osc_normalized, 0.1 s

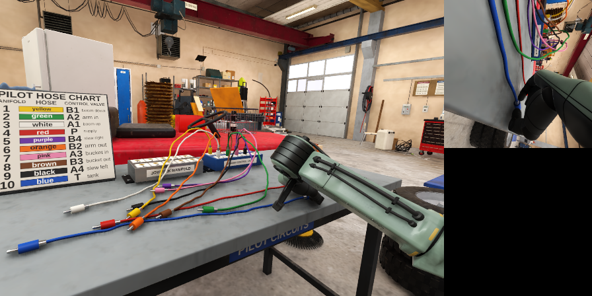R 393 -180 858, -32 -72 -61, 90 -43 4, 11, tips 22 35 128, 23 78 131, 7 53 90, -13 49 80. Camera 133 435 1100, 71 -68 -18, -69 -73 4

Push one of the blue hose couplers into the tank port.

[0.001, 0.001, -0.008, 0.000, 0.000, 0.000, 0.79, 0.000, 0.000, 0.000, 0.000, 0.000, 0.000, 0.000, 0.000, 0.000, 0.000, 0.000, 0.000]
